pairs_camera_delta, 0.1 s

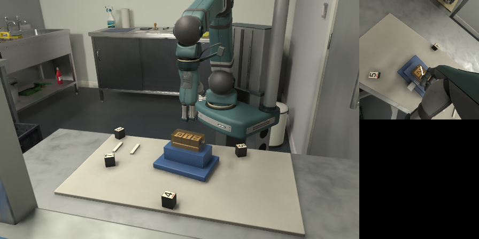R 55 -32 859, 27 50 82, -32 85 -42, 66, tips 15 -10 124, 23 72 100, 4 71 102. Base. Camera 1321, -2 -91 -41

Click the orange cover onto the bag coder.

position x=+2 y=-32 z=-5 rotation rx=+0.4 ry=+0.0 rz=+0.0 grip=+1 thumb thumb_x=+0 thumb_y=+0 thumb_z=+0 index index_x=+0 index_y=+0 index_z=+0 middle middle_x=+0 middle_y=+0 middle_z=+0
